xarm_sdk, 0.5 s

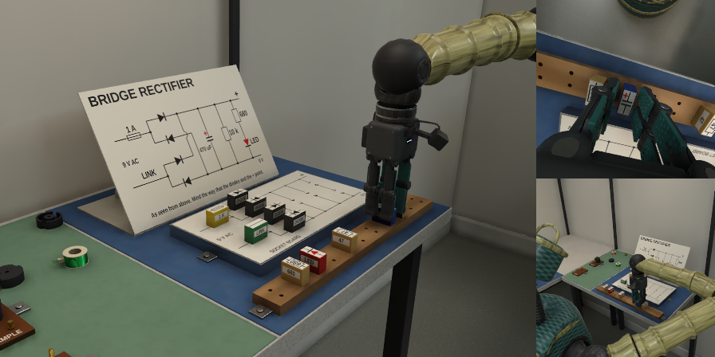R 607 -41 28, 0 0 -100, 8 100 0, 29. Camera 274 791 410, 53 -77 -36, -82 -58 2
arm.set_servo_cartesian([606.7, -40.8, 28.1, 179.8, 0.1, 175.5])
arm.set_gripper_position(221)

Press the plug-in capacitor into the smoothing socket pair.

arm.set_servo_cartesian([606.8, -40.2, 20.5, 179.9, 0.1, 175.3])
arm.set_gripper_position(1)
